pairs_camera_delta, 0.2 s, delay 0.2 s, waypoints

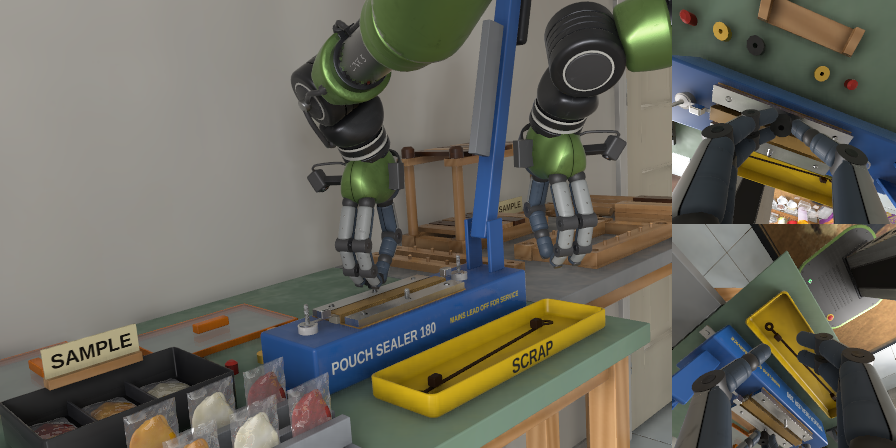R 260 30 823, 9 98 17, 20 15 -97, 28, tips 0 -23 145, 12 22 146, -12 22 146. L 46 59 850, 4 100 9, 56 -9 82, 13, tips 0 15 144, 12 -15 146, -12 -15 146. Base. Camera 292, -9 -98 -17

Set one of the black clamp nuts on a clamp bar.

R: position x=+0 y=+1 z=+0 grip=+1 thumb thumb_x=+0 thumb_y=+0 thumb_z=+1 index index_x=+0 index_y=+0 index_z=+0 middle middle_x=+0 middle_y=+0 middle_z=+0 | L: position x=+0 y=+3 z=+0 rotation rx=+0.0 ry=+0.0 rz=+0.0 grip=-13 thumb thumb_x=+0 thumb_y=-13 thumb_z=-6 index index_x=+0 index_y=+11 index_z=-4 middle middle_x=+0 middle_y=+13 middle_z=-5 | base forward=+0 left=+0 turn_left=+0.0
